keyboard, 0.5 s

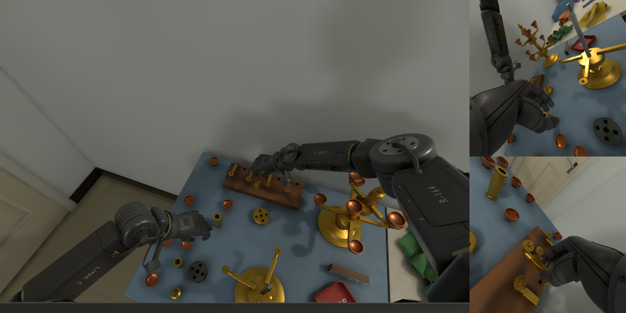R 98 712 423, 4 99 14, -95 0 31, 8, tips 13 30 104, 20 50 105, 5 50 105, -8 33 50, -18 34 45. L -99 608 166, 0 100 0, -94 0 -34, 18, tips 12 -24 105, 20 -55 106, 5 -54 106, -9 -34 55, -18 -33 50. Base. Head 0 54. Camera 790, 0 81 58, 100 0 0

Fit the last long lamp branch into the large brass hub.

R> d31 r55 s80 k1 q16 x8 thumb -1 -1 0 ring 0 1 -2 little 0 1 -2
